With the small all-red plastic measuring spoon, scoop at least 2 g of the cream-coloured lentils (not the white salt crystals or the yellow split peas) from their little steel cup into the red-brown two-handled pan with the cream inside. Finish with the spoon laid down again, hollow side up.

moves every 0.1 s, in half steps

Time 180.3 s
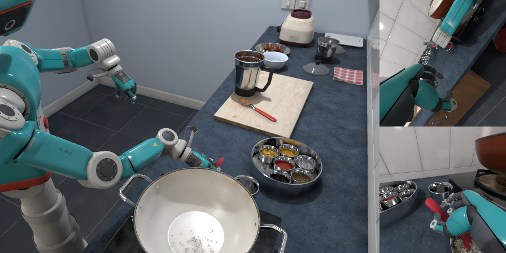C537 R519645394574559531542494410004t512519572i512538573m505529544r493527539l486527535e448617363 L451619437500600499414500552016t510487572i511452573m504471549r494473543l486474539e393601472

R495514505486486528500t501508497i501494497m500501499r500501499l500500499
R500514508485484524500m500500498
R498512511487480522500m500500498
R497510513488476519500
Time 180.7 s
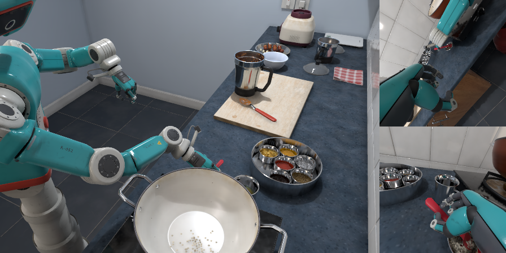C537 R518649396558574532555493417004t512520572i512538573m505529542r493528538l486527534e449616364 L451619437500600499414500552016t510487572i511452573m504471549r494473543l486474539e393601472

R495506514490476517500
R494506516489476515500
R494508516487474515500
R493508514485474516500
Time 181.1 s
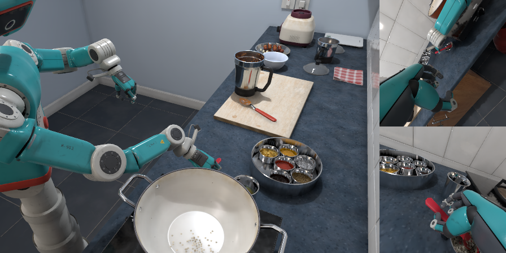C537 R518651400543583535570493429004t512520572i512538573m505529542r493528538l486527534e450614365 L451619437500600499414500552016t510487572i511452573m504471549r494473543l486474539e393601472

R491508514485476516500
R489508515483476514500
R487508515481474515500
R485508514481472515500
